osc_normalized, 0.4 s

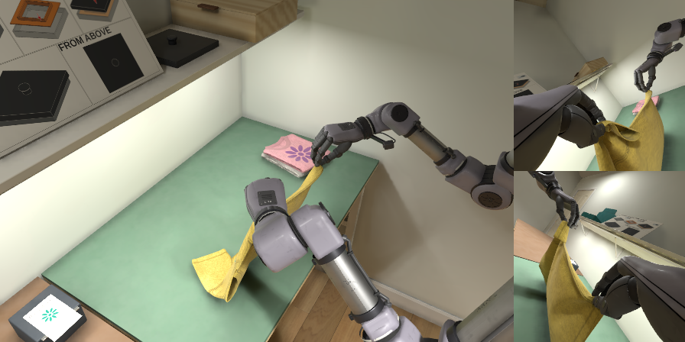R 528 -155 265, 37 40 -84, 57 62 54, 0, tips 15 46 122, 21 56 125, 5 56 125, -11 50 122, -29 52 110. L 520 141 339, 36 -47 -81, -49 64 -59, 0, tips 15 -48 121, 22 -60 125, 5 -59 125, -11 -54 122, -30 -55 109. Base. Camera 204 718 938, 41 -68 -61, -85 -52 1

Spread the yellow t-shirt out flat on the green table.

[-0.050, -0.052, 0.184, 0.061, -0.052, 0.011, 1.00, 0.000, 0.000, 0.000, 0.000, 0.000, 0.000, 0.000, 0.000, 0.000, 0.000, 0.000, 0.000, 0.000, 0.000, 0.000, -0.026, -0.057, 0.182, -0.064, -0.036, -0.046, 1.00, 0.000, 0.000, 0.000, 0.000, 0.000, 0.000, 0.000, 0.000, 0.000, 0.000, 0.000, 0.000, 0.000, 0.000, 0.000, 0.000, 0.000, 0.000]
